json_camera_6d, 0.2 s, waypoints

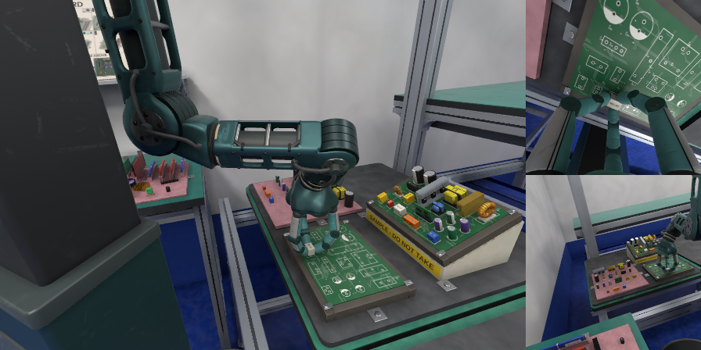R 97 146 515, 3 93 38, 22 36 -91, 14, tips 0 -14 152, 14 8 152, -14 8 152. Base. Camera 334, -6 -91 -40
{"arm": {"position": [0.097, 0.146, 0.515], "rotation": [0.975, -0.113, 0.191, 0.219, 0.362, -0.906], "gripper": 0.014, "thumb": [0.000, -0.014, 0.152], "index": [0.014, 0.008, 0.152], "middle": [-0.014, 0.008, 0.152]}, "base": [0.000, 0.000, 0.000]}

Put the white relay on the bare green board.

{"arm": {"position": [0.097, 0.148, 0.516], "rotation": [0.975, -0.113, 0.191, 0.219, 0.362, -0.906], "gripper": 0.000, "thumb": [0.000, -0.007, 0.148], "index": [0.003, 0.004, 0.147], "middle": [-0.002, 0.002, 0.146]}, "base": [0.000, 0.000, 0.001]}
